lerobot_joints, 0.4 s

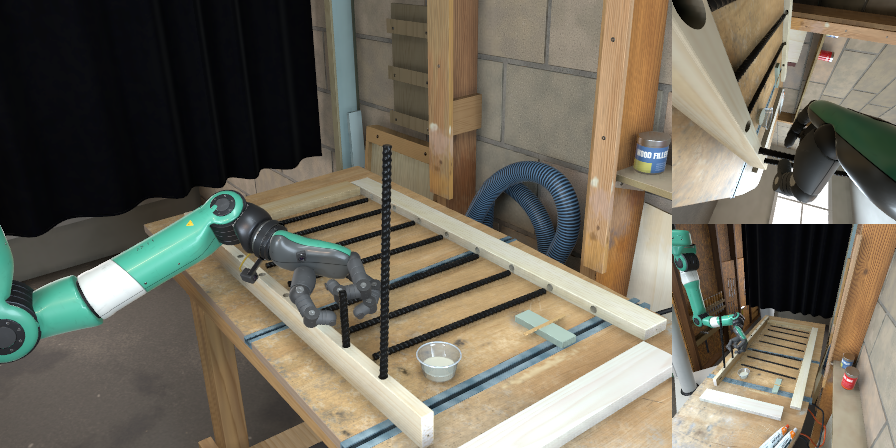R joints 55 -2 112 -61 -66 -12, 185 -527 980, -79 -46 -41, 47 -88 8, 12, tips 24 35 133, 26 81 135, 9 54 89. Camera -645 -738 1513, 88 23 -41, 22 -97 -7
{"j1.pos": 54.7, "j2.pos": -2.2, "j3.pos": 111.9, "j4.pos": -61.1, "j5.pos": -66.0, "j6.pos": -12.4, "grip.pos": 10, "thumb_x.pos": 23.7, "thumb_y.pos": 35.0, "thumb_z.pos": 133.2, "index_x.pos": 26.3, "index_y.pos": 81.2, "index_z.pos": 135.1, "middle_x.pos": 8.5, "middle_y.pos": 53.6, "middle_z.pos": 89.1}

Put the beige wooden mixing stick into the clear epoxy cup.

{"j1.pos": 50.4, "j2.pos": 2.1, "j3.pos": 112.7, "j4.pos": -61.6, "j5.pos": -73.7, "j6.pos": -10.7, "grip.pos": 10, "thumb_x.pos": 23.9, "thumb_y.pos": 35.6, "thumb_z.pos": 133.2, "index_x.pos": 26.6, "index_y.pos": 81.1, "index_z.pos": 135.2, "middle_x.pos": 8.5, "middle_y.pos": 53.9, "middle_z.pos": 91.5}
